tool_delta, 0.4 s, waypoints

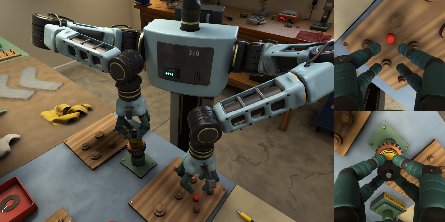R -101 454 481, 0 100 0, 100 0 1, 8, tips 19 -12 130, 19 12 130, -19 15 130, -19 -15 130. L 83 537 356, 0 100 0, -98 0 -18, 23, tips 19 20 131, 19 -20 131, -19 -20 131, -19 20 131. Base. Camera 1467, 0 61 79, 100 0 0

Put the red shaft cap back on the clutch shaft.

R500500499500500438524t499488502i500511501m500508501r500492501 L500500500500500500501t500499500i500500500m500500500r500500500 B500500500
